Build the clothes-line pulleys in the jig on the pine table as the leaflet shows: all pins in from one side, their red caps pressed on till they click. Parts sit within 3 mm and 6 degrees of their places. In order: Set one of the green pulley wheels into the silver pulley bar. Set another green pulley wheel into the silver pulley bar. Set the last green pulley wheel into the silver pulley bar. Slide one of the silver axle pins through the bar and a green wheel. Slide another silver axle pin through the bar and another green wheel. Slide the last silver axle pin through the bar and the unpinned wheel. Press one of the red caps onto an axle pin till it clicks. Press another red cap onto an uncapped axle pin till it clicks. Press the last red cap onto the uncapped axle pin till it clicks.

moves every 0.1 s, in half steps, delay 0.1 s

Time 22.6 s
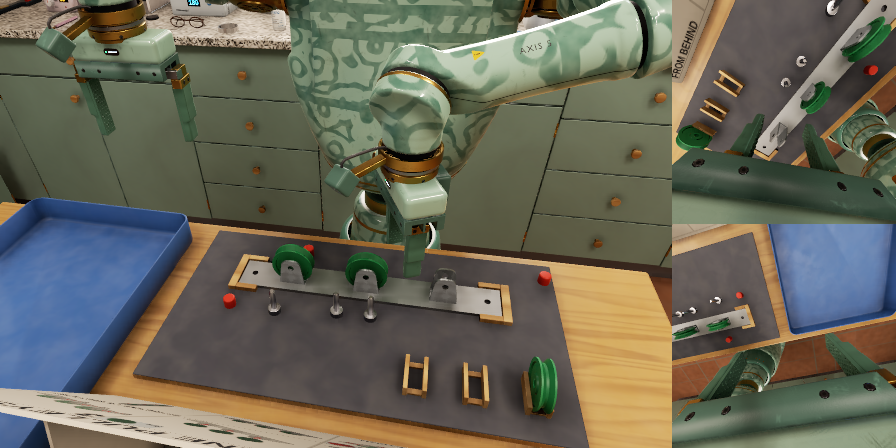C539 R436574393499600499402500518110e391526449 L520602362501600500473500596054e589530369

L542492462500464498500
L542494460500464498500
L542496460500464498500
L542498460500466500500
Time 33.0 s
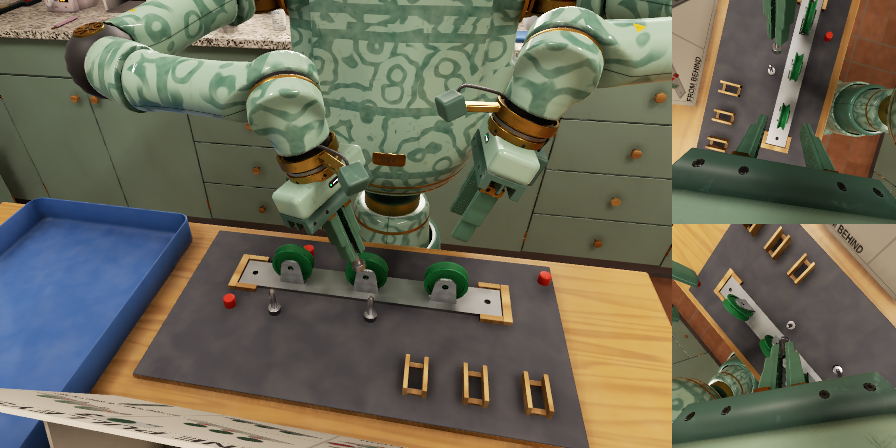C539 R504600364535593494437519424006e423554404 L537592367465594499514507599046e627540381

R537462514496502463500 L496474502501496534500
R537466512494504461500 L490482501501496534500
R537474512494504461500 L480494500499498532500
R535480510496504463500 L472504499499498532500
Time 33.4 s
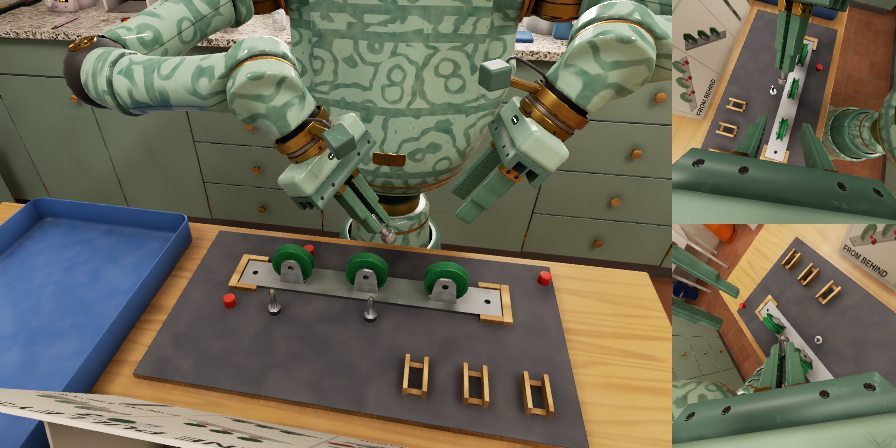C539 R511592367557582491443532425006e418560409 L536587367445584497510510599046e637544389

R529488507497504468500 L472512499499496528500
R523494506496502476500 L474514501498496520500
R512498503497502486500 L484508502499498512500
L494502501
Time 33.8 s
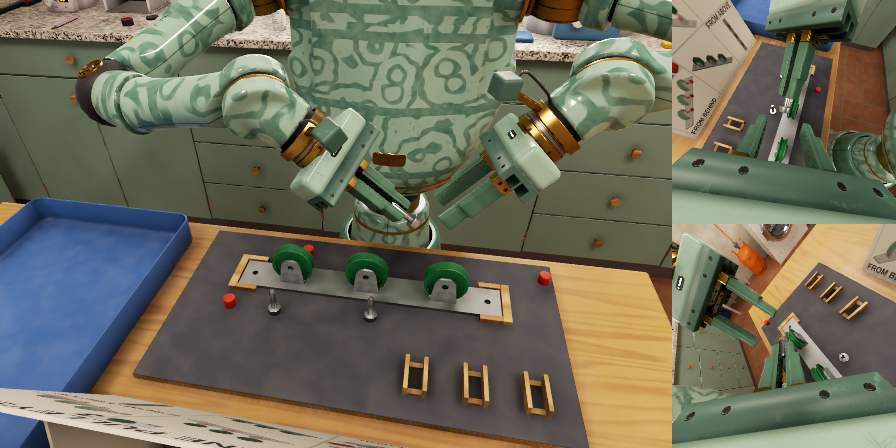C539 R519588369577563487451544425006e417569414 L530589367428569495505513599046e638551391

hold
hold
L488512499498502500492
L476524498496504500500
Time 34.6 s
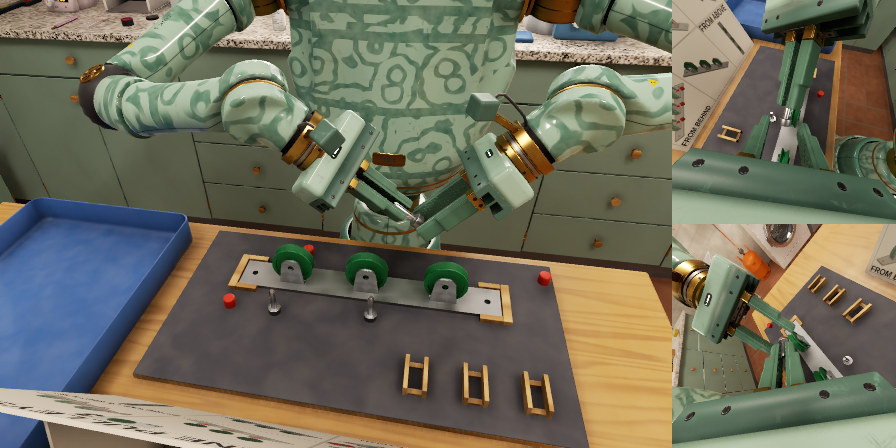C539 R519588369578561486452545425006e417570415 L524594366426567495506515599038e634555388

hold
L502500500500500500462
hold
hold
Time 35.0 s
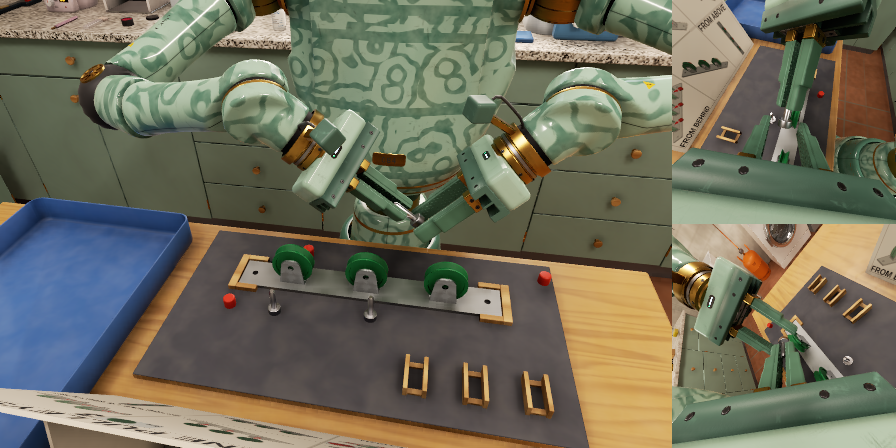C539 R519588369578561486452545425006e417570415 L524594366426567495506515599024e634555388

hold
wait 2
R500498502500500500526
hold
hold
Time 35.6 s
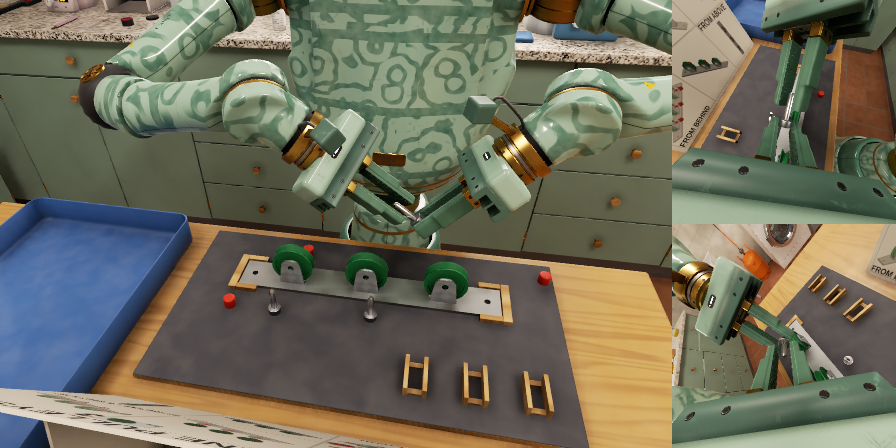C539 R519588369578561486452545425031e417570415 L524594366426567495506515599016e634555388

R500500500
R496496502 L502502500
R488490503 L510506499
R484486502502500504500 L516510500504496500500
R484488502505500511500 L518510502510490499500
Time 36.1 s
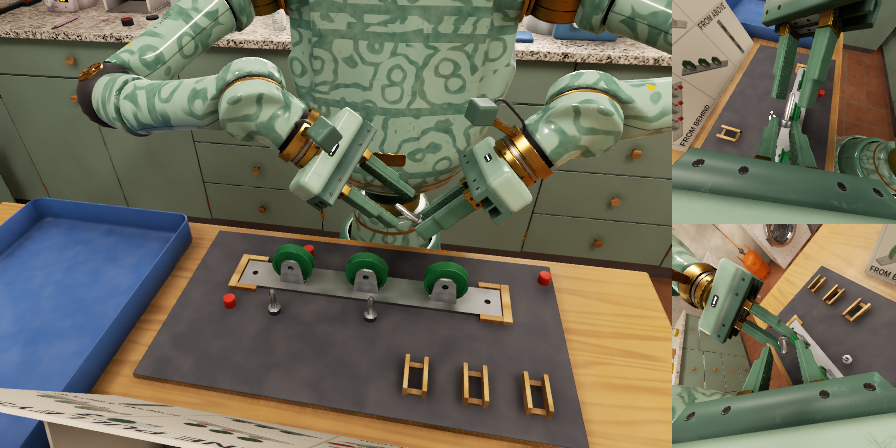C539 R518587369578561486452545425032e416570415 L525595366426567495506515599016e635555389

R486492501508500519500 L518508506516482500500e513490509
R490496499510500523500 L517506510522476498500
R494498495510500525500 L517506516524476498500
R494500495511500527500 L516508520524476498500
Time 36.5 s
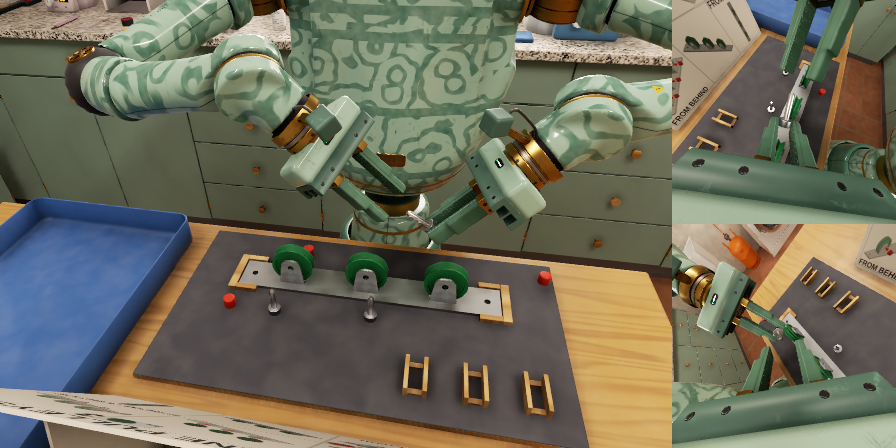C539 R515586369570571490446543427032e416562412 L529597367427568493493503600016e638554391

R494500495511500527512 L514508523524474498500
R493500493510500525500 L514508525524474498500
R493502491508500525500 L513510529524474498500
R493504491508498525500 L511510531526474499500
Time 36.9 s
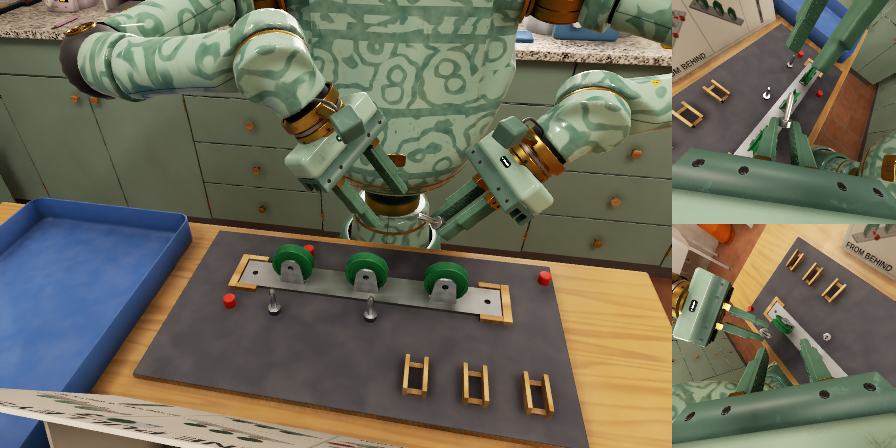C539 R513586368555584496438537431044e421553405 L532599372429570492474485595016e640554394

R495506491508500523500 L511512531526474499500
R493508491506500523500 L511514529524474496500
R493510491504500522500 L509516529524474496500
R495512491504500520500 L509518529524474498500
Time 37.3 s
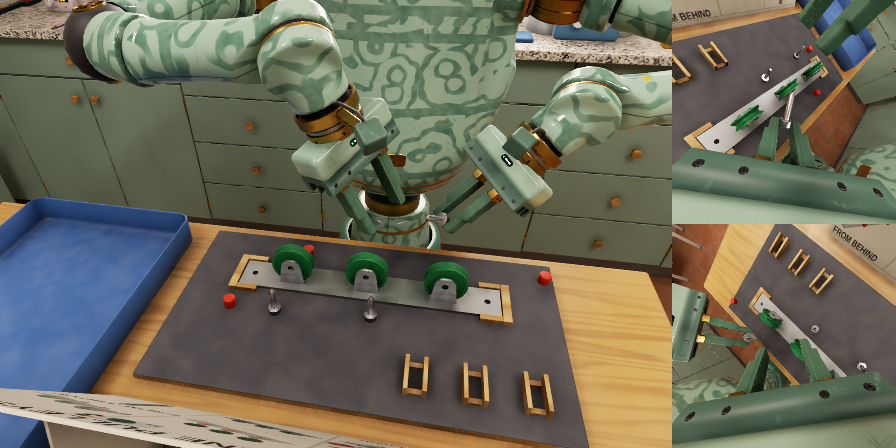C539 R512588365539592500432529432044e428546400 L535602378432573491455468583016e642555396

R495516491504500520500 L509520527524474498500
R493520491502500520500 L508520525526474499500
R495524491500500518500 L506522521524474498500
R495526491498500518500 L504526517524474498500
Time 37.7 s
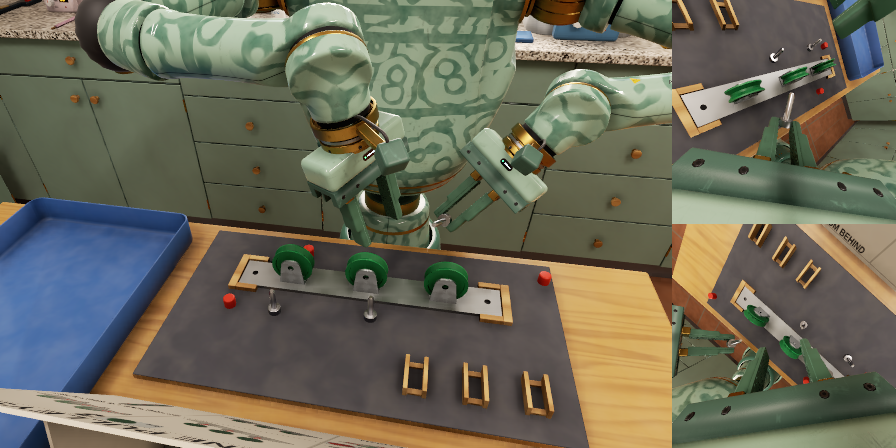C539 R510591363524597503428520433044e434542397 L537607384435575492439454565016e643557398

R495530493498500518500 L505526513524474498500
R495536493498500516500 L505528507524474498500
R495542493498502516500 L504532500524474498500
R496548496498502516500 L501534494524474498500
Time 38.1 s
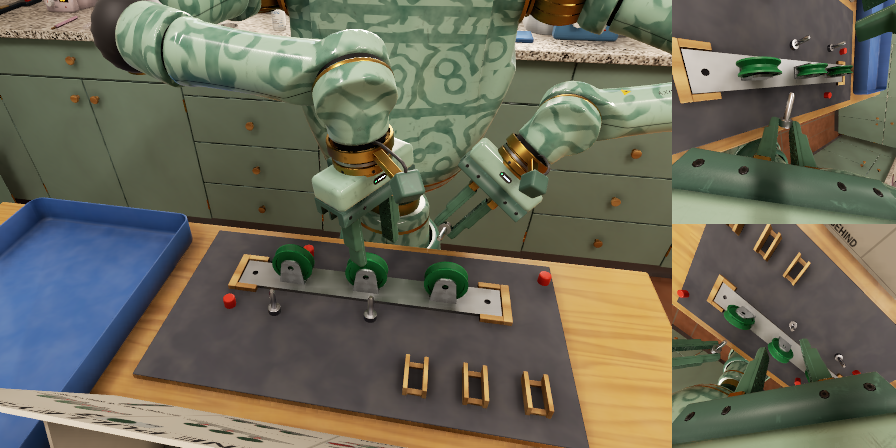C539 R509598361511599502426510433044e440542395 L538613387437577493428445542016e643560399

R498546496497502514500 L501532490522476498500
R498540498497502510500 L501528490518482498500
R498528500497500506500 L501518492512488499500
hold
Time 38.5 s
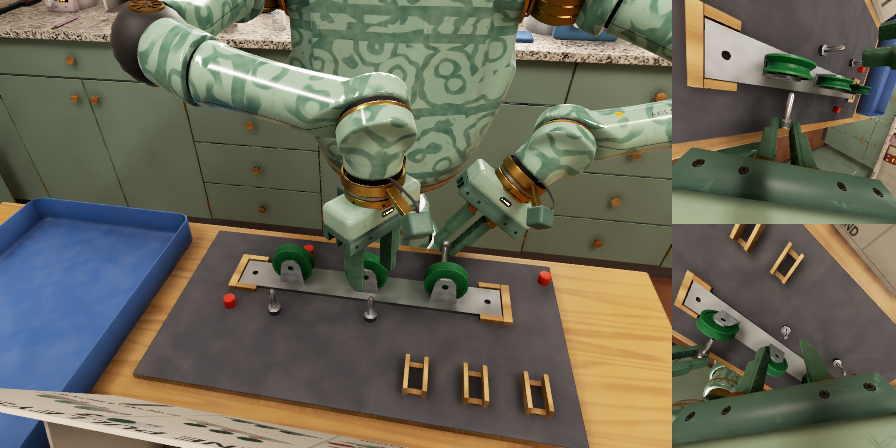C539 R509608360501600501425501434044e445545393 L538620385439579495422440519016e641563398

R500500502500500502500 L500500500
hold
hold
R500514500500500500481 L498498496500498500500
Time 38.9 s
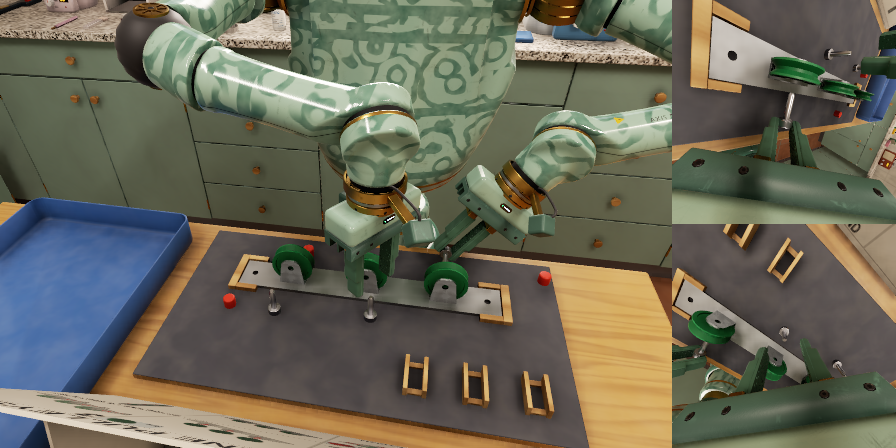C539 R508610360499600500425500434044e446546393 L538621384439579495421440515016e641564398

R500532500 L497498490498498500500
R500544500 L497498486
R500544500 L498498482498498500500
R500534502498502500500 L496498478
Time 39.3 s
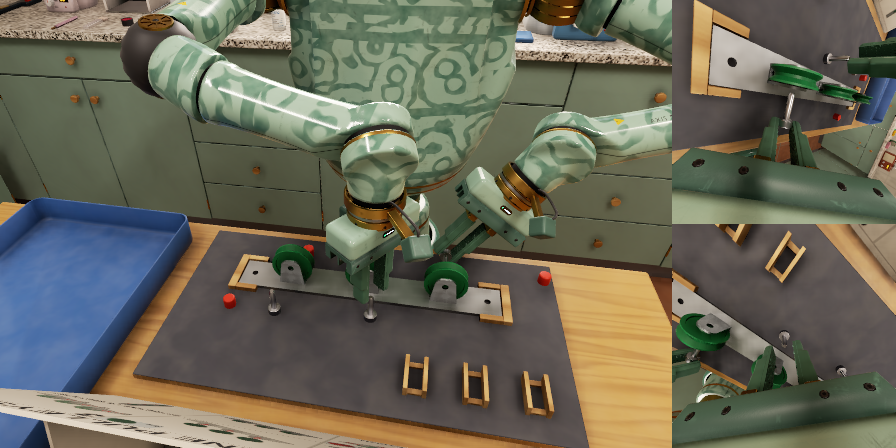C539 R508616360499600501425500434025e447550393 L538621382439579494421440515016e641564398

R500520502 L494498475
L495500471
L495500471
L496500480
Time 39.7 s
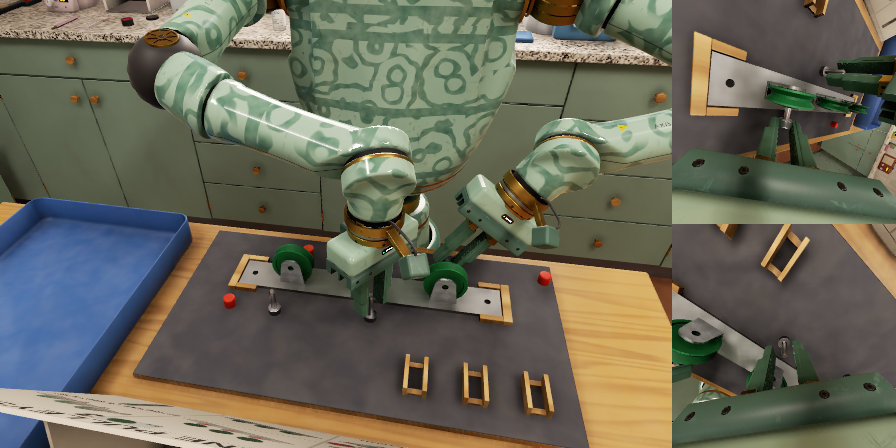C539 R509621360499600500424499435025e447553393 L537621376439579493421440515016e639564396

L497500486
hold
hold
hold
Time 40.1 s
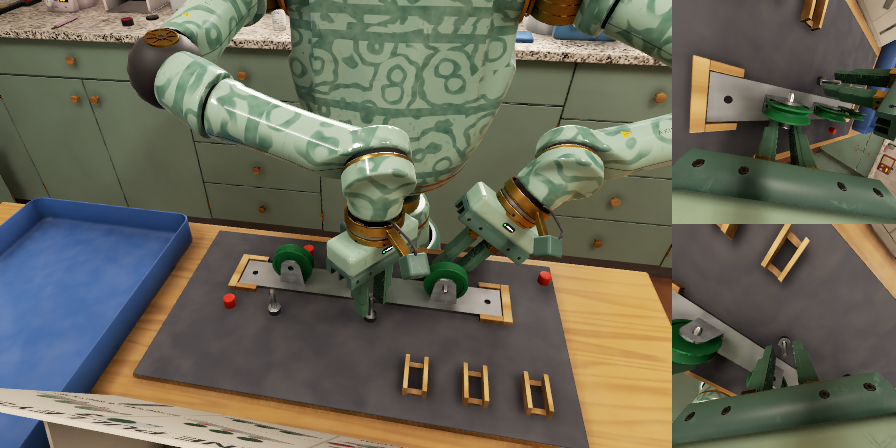C539 R509621360499600500424499435025e447553393 L536621373439579494421440515016e638564395

R498500500500500500475
hold
hold
hold
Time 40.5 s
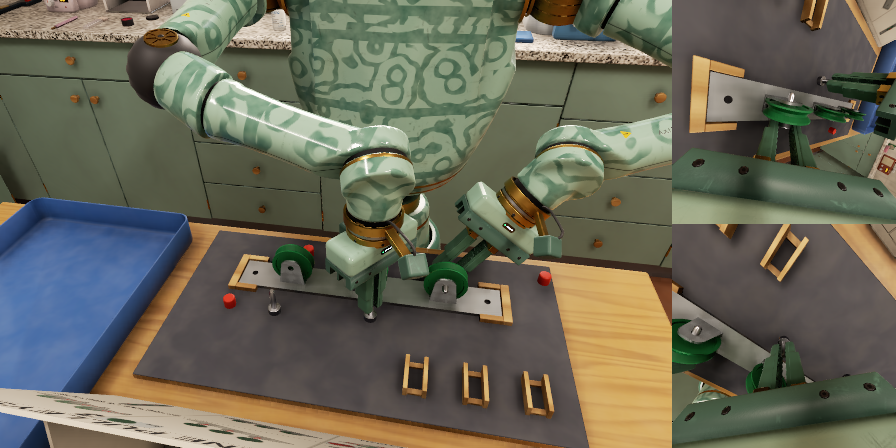C539 R508621360499600500424499435006e447553394 L536621373439579493421440515016e638564395

hold
hold
L500500500500500500518
hold
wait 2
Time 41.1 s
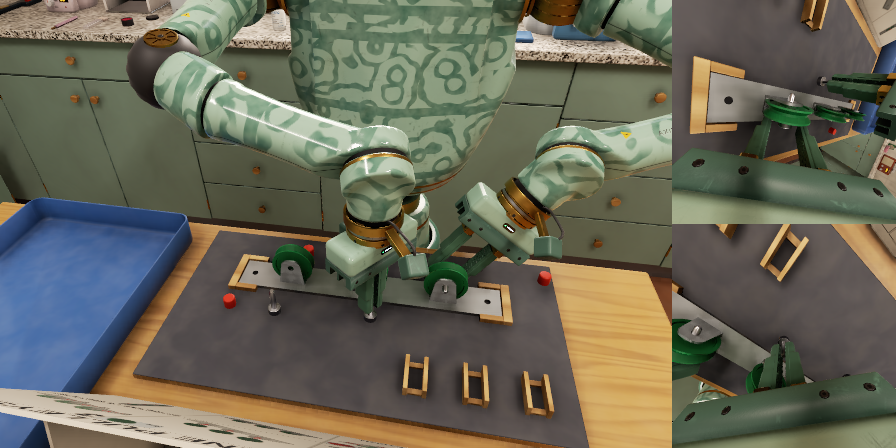C539 R508621360499600500424499435006e447553394 L536621373439579493421440515034e638564395

R500492500 L501496508
R500480500 L506492519e509490507
R498466502502498496500e488490503 L510482525496502502500e515484512
R494454503505494488500 L507464529492506503500
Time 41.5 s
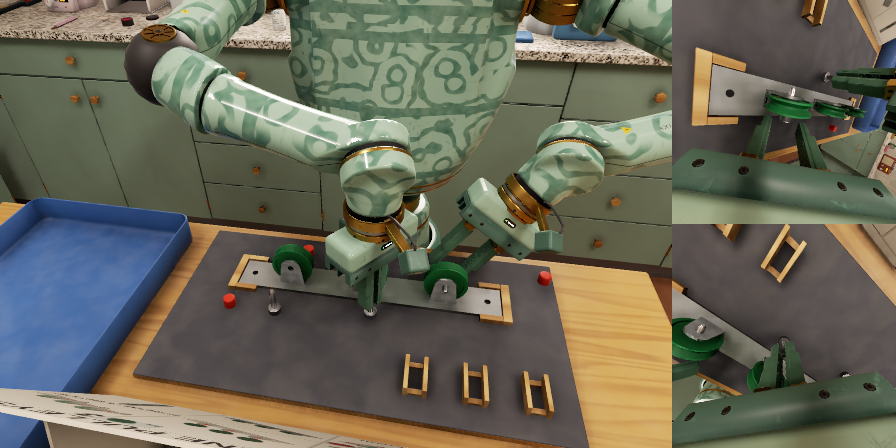C539 R508619359499600500424499435006e446552393 L537620374439579493421440515034e639563395

R487450505508490479500 L498450524490512503500
R482444502509488473500 L489440513486516503500
R478442502511488469500 L480440502481518504512
R476440502511488469500 L475442493479520506500
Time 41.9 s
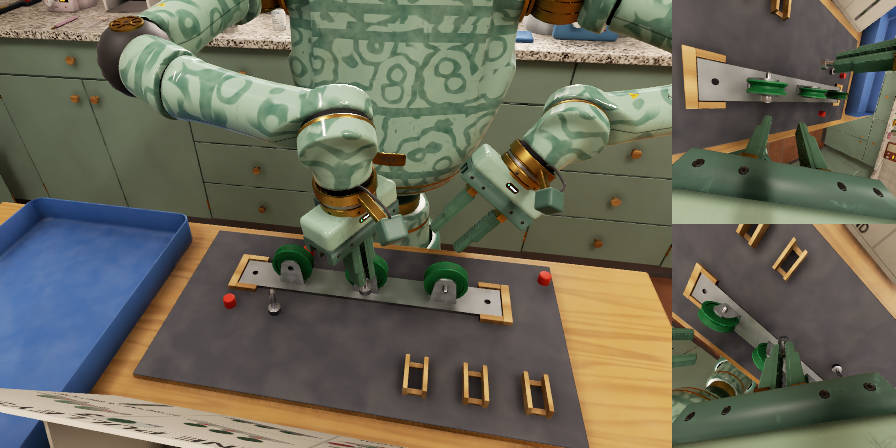C539 R505607360516598506431516429006e438550396 L536608379436577491425441529034e641558397

R476440502511488469500 L471446487479522506500
R476442500511488469500 L466450482477524506500
R478450500511488471500 L462458478475524506500
R482458502511490473500 L462466476475524506500
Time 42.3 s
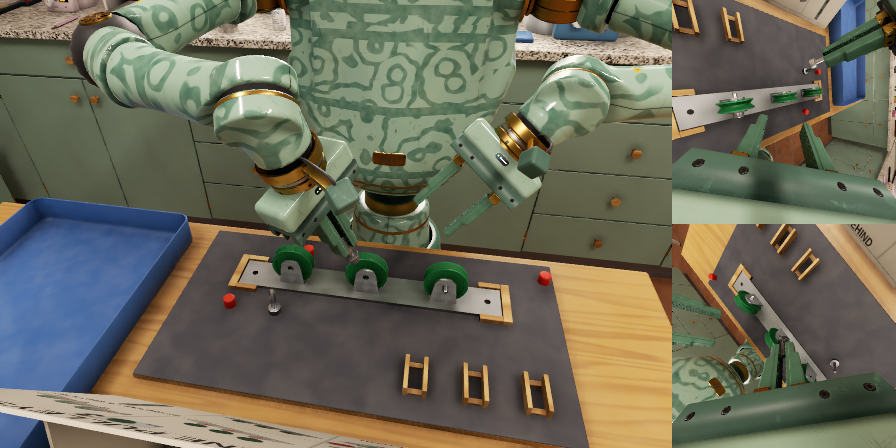C539 R500594360538591517444537426006e428550400 L529597376432572490434445551046e639555393

R485466505511490473500 L462474478475524506500
R489476507509490475500 L462480478475522508500
R493486507508490477500 L462486480475522508500
R499494510508490477500 L461492484473524505500
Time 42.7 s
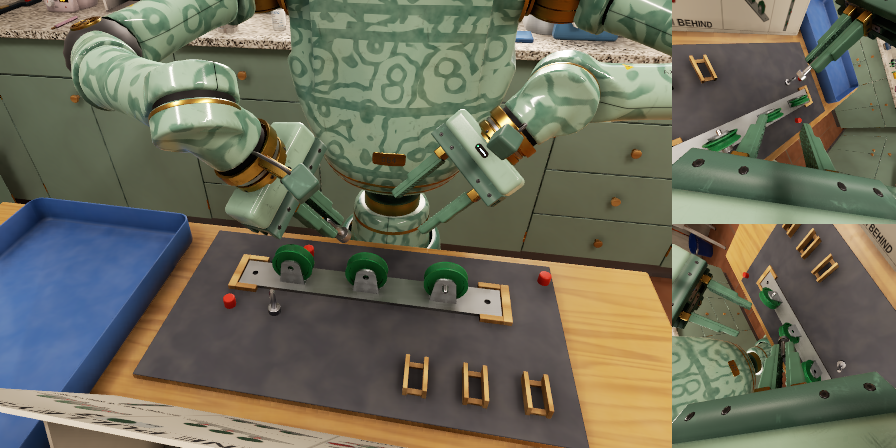C539 R497587361553580527459552425006e424552403 L521592371427567490447454571046e633555387

R503504510508490479500 L461498484473524505500
R505514513508492479500 L461504486473522507500
R509520515506492480500 L465508490477520506500
R509520513506494484500 L470508495481516504500
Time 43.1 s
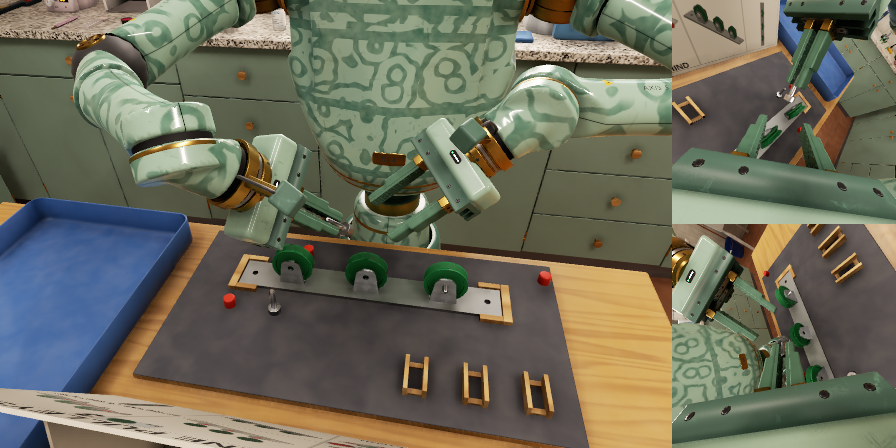C539 R497589364563569536474562426006e424557404 L512592367422562491464468587046e626558383

R507514509503496490500 L480506498488512503500
R504506504
R500502502500500498500 L500500502498500502500
R500500502
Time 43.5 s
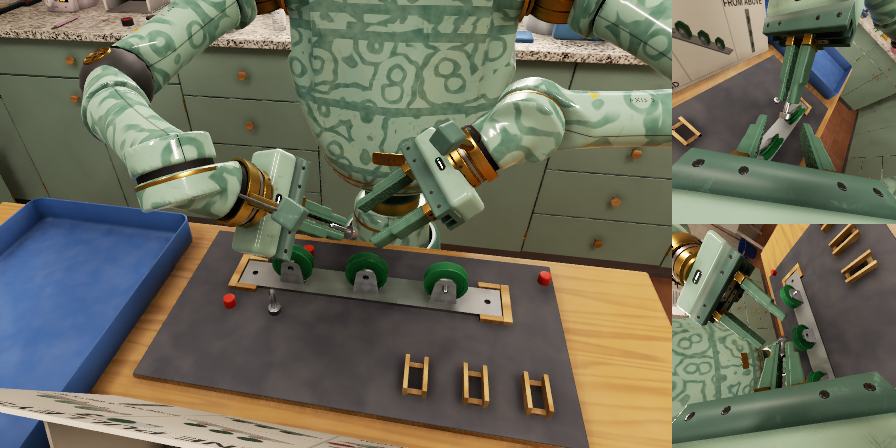C539 R499592365566564539480565426006e424561405 L508593366421561492471474592046e623560382

L500498500
L494504499500500498491
L482516498500502498500
L474522499500502498500
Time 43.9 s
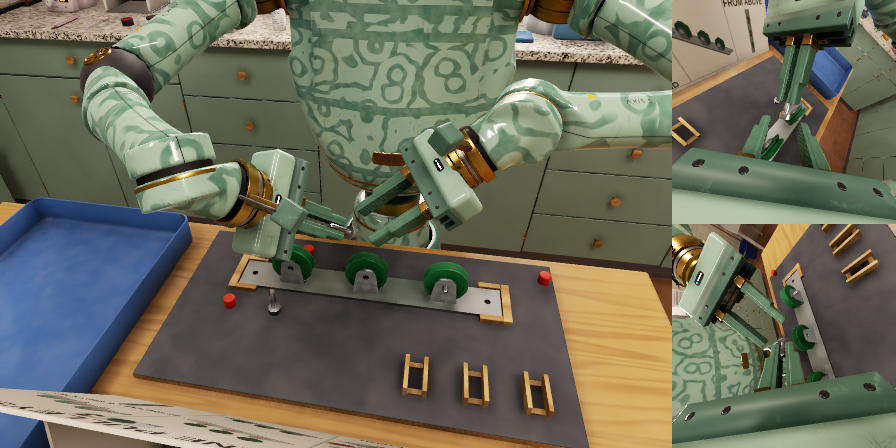C539 R499592365567564539481565427006e424562405 L507594366421561492471474592037e622561382

L476518500
L486510501
L496504502
hold
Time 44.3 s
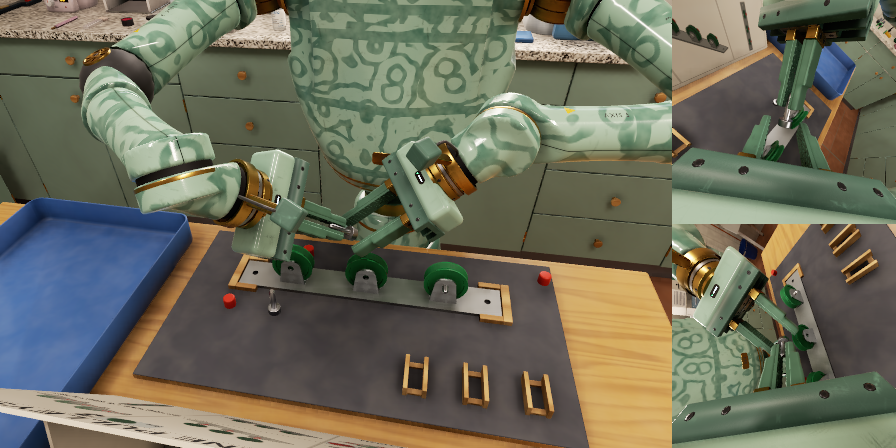C539 R498592365567564539481565427006e424562405 L503598366421561492471474592037e618563380

hold
L500498500500502500463
hold
hold
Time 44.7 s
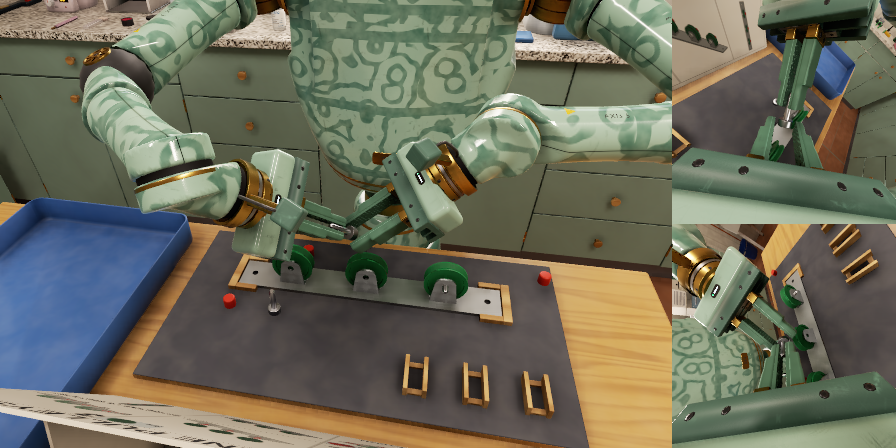C539 R498592365567564539481565427006e424562405 L503598366421561493472474592017e618563380

L500500502
hold
hold
R500498500500500500526
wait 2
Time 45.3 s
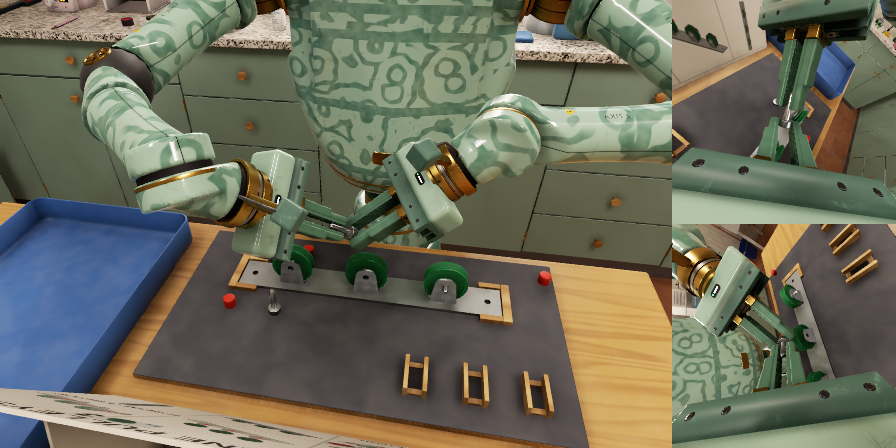C539 R498592365567564539481565427024e424562405 L503598366421561493472474592016e617563380

hold
R496494500 L504502502
R486486495 L511508507
R479488492496502504500 L519514516502494496500
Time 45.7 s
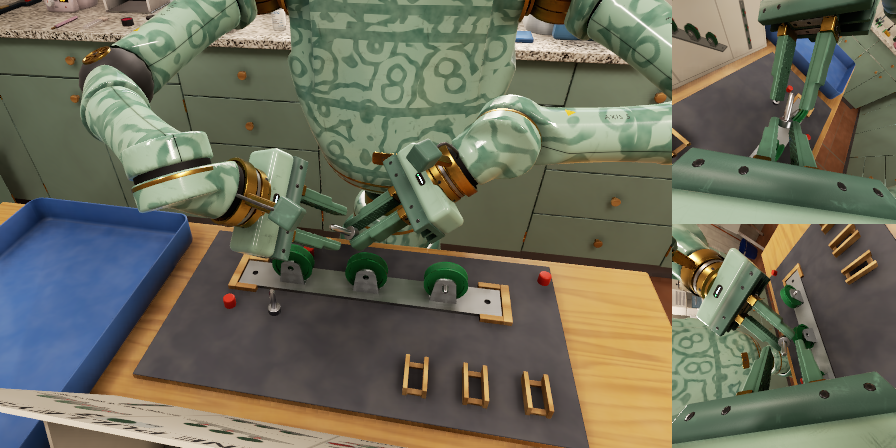C539 R498591365567564539481565427032e424561405 L504599366421561493472474592016e618563380

R475498493489502509500 L521518526509484491500
R474506495484504515500 L521518532515476487500
R472514497482506516500 L519518536518474486500
R474520499480506516512 L516518538520472484500
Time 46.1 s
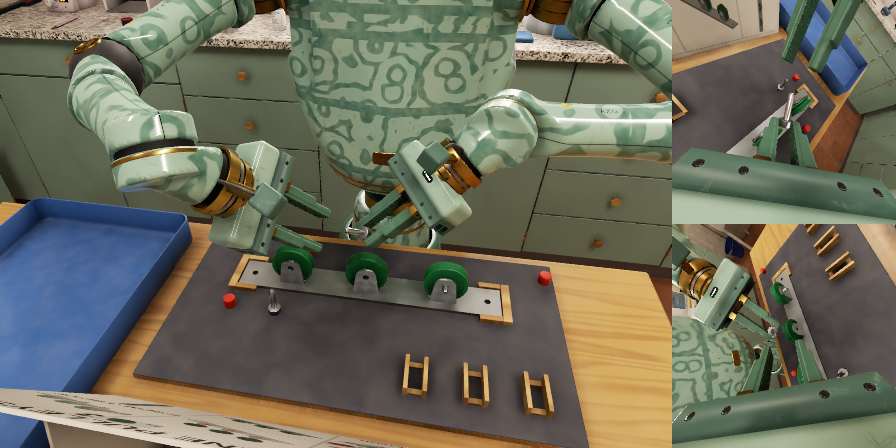C539 R492591363562572531474556422032e421559407 L508603372427567488458470585016e620565382

R472524499480506516500 L512516539520472484500
R472526501480506516500 L510516539520472484500
R472526501480506518500 L508518537520472484500
R474526501482506518500 L505518535520472486500
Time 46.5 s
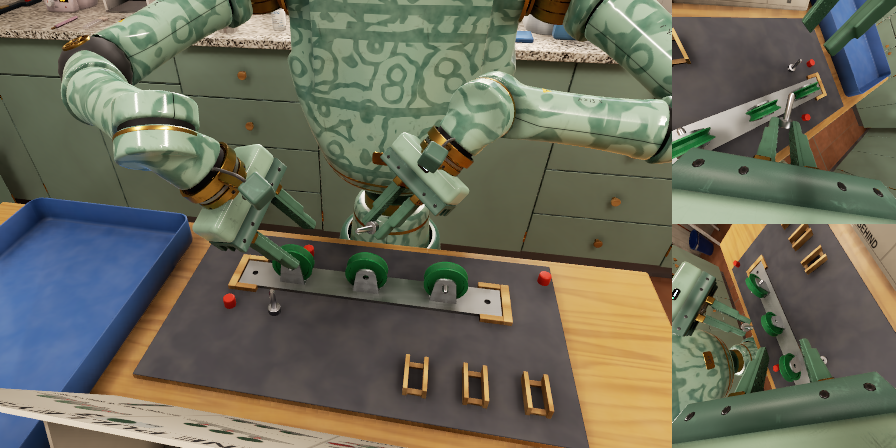C539 R486597363554583516464540416044e415559411 L511607380439577484437464569016e617567381

R474528501482504516500 L503520530520470484500e462498482
R476528502480504516500 L501522528520470484500e458496482
R476528502480506518500 L500524524520472484500
R478528502480506518500 L500528518520472484500
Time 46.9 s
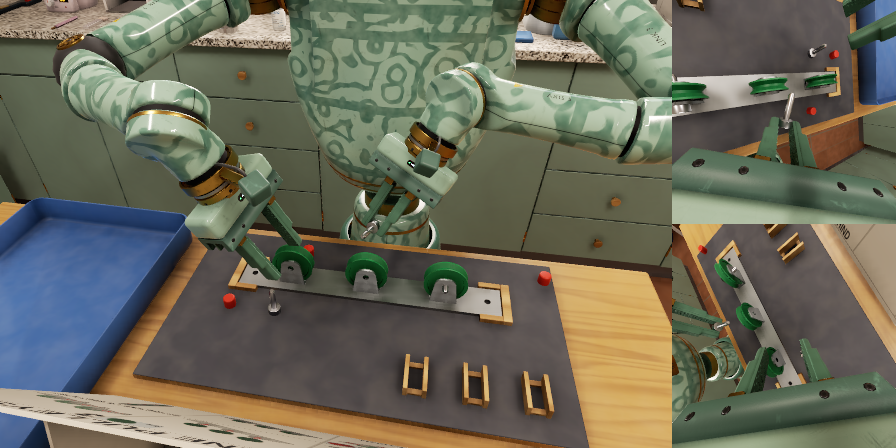C539 R480603363543590501456522413044e411560416 L511611386451586483420464547016e609568377

R482526502480506516500 L501532512520472484500
R484522502482506516500 L499534506518472486500
R488518503484504515500 L500532502515476487500
R492512501489502509500 L502524500511484491500
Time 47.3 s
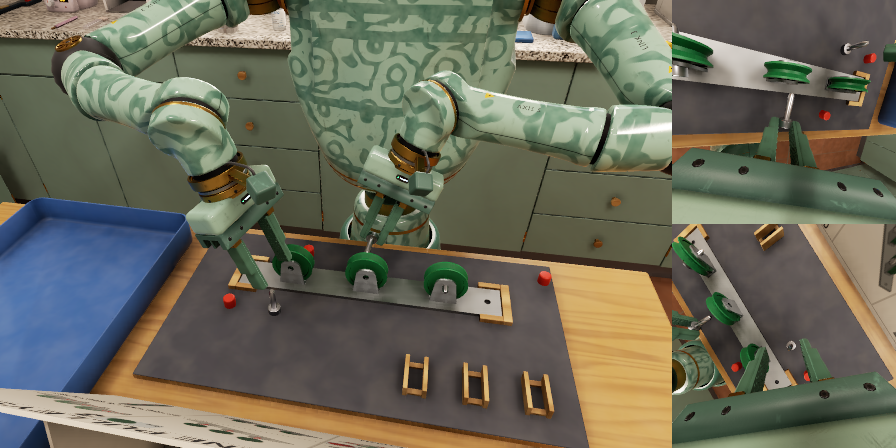C539 R476608363531594486450504413044e408562420 L511619388465593487408468524016e600569375

R498504500496502504500
R500500500
L500498502500500500500
hold
hold
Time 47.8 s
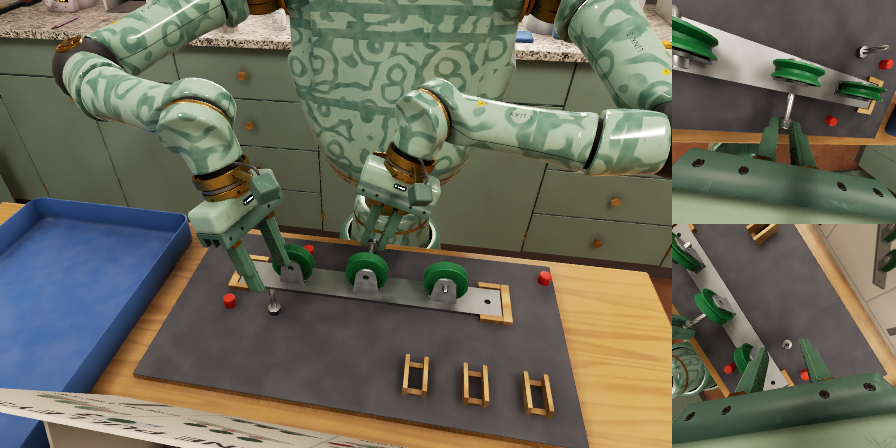C539 R476610363528594483449500414044e407563421 L511621388468594489406470518016e598569375

R500514502498500500481 L498500496
R500532502 L499498490498498500500
R500542502 L497498486
R502544500 L496498481498498502500
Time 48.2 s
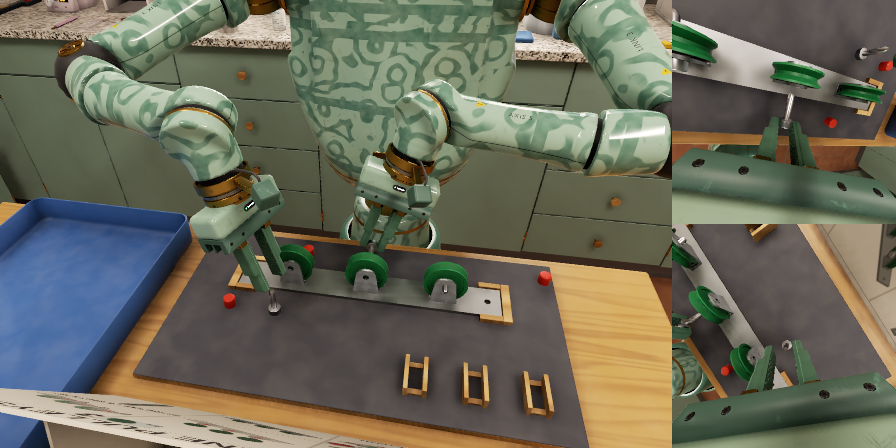C539 R475613363528594482449499414025e407565422 L511621387468594488406470517016e598569375

R502534500 L496498478498500502500
R500520502 L496498476
R498508502 L495500471
L495500471
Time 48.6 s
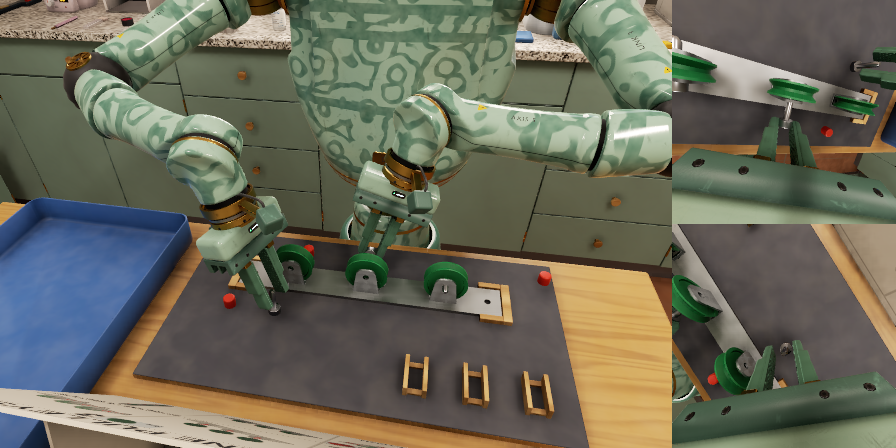C539 R476620363529594482449499414025e408569423 L510621382467594487406470517016e598569375

L496498478
L497498486
L499498494
hold
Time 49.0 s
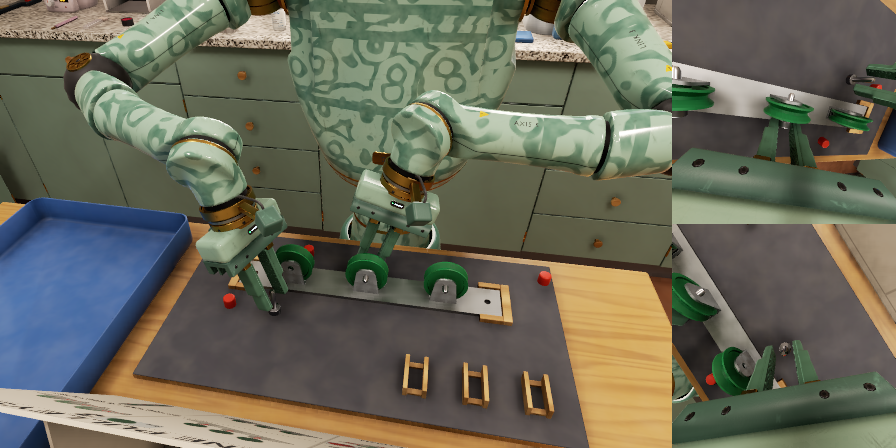C539 R475621363529594482449499414025e408569423 L509621377468594488406470517016e598568375

hold
R502500500500500500475
hold
hold
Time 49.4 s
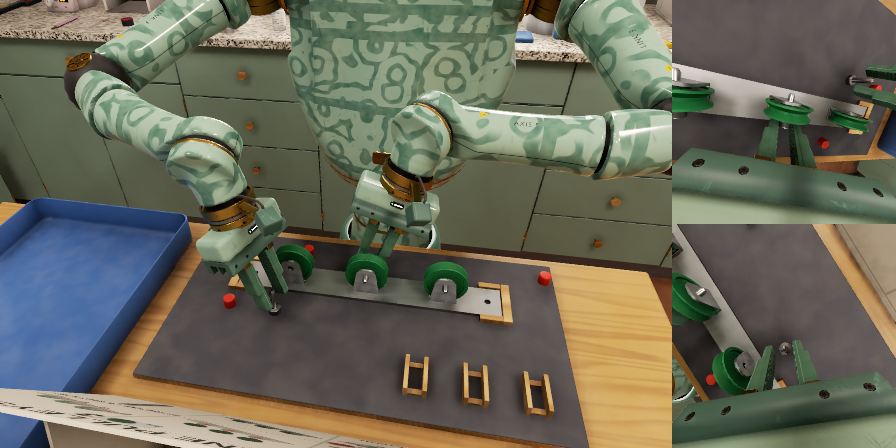C539 R476621363529594482449499414017e408569423 L509621377468594488406470517016e598568375

hold
hold
hold
hold
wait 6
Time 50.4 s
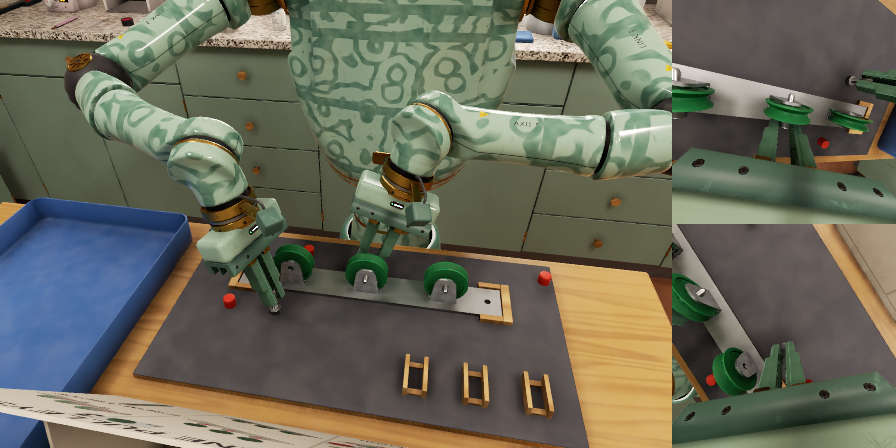C539 R476621363529594482449499414006e408569423 L509621377468594488406470517016e598568375

hold
hold
L500500500500500500518
hold
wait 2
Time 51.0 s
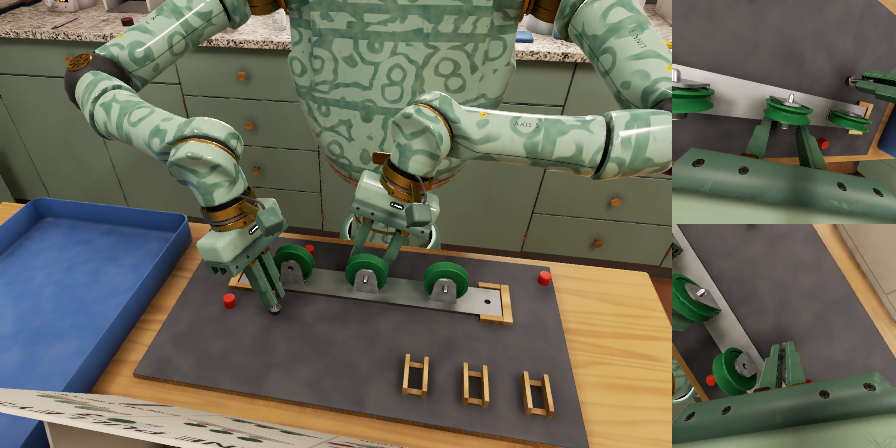C539 R476621363529594482449499414006e408569423 L509621377468594488406470517034e598568375

R500492502 L501496506
R500478500 L506492519
R506458501500498496500 L509486527496502502500
R518436506503494486500 L512476525489510507500
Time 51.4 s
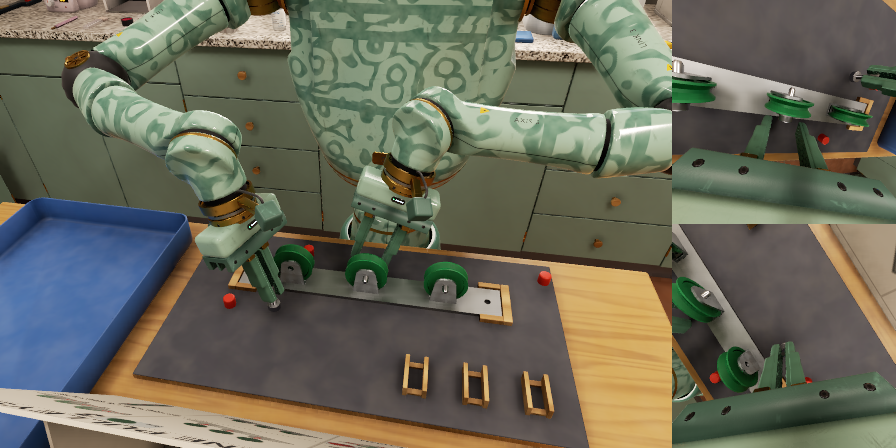C539 R476618363529594482449499414006e408568422 L510620380467594487406470518034e599568375

R527422507506492479500 L513468515485520511500
R535418508509490473500 L512464505481526512500
R539422508509488469500 L512460497479526514512
R539428508509488467500 L515458493479528514500
